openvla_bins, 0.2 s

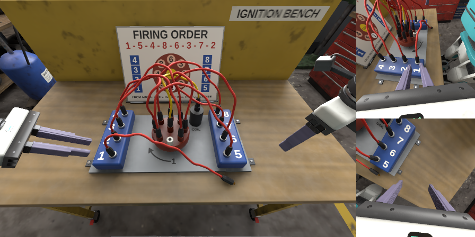R 336 55 406, 4 54 84, 90 -39 21, 90. L -265 82 416, 71 30 63, 25 73 -64, 27. Base. Head 0 50. Camera 492, 0 -64 -77

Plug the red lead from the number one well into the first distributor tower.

91 128 105 120 126 95 174 90 117 117 116 99 117 54 128 128 128 128 128
